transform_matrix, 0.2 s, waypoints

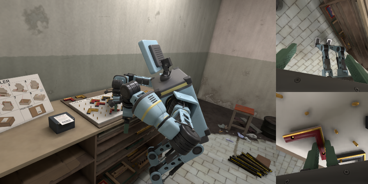R 469 -31 907, 0 -1 -100, 6 -100 1, 15. L 370 382 1043, 1 -26 -97, 0 -97 26, 110. Base. Camera 367 1129 1486, -5 -94 -34, -99 1 11
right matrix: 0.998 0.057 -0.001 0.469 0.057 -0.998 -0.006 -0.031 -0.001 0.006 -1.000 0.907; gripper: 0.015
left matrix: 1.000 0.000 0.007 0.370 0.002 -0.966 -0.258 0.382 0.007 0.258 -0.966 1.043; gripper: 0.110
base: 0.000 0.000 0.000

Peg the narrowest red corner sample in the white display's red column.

right matrix: 0.999 0.055 0.001 0.469 0.055 -0.998 -0.006 -0.031 0.000 0.006 -1.000 0.898; gripper: 0.023
left matrix: 1.000 0.004 0.005 0.371 0.005 -0.967 -0.256 0.381 0.004 0.256 -0.967 1.043
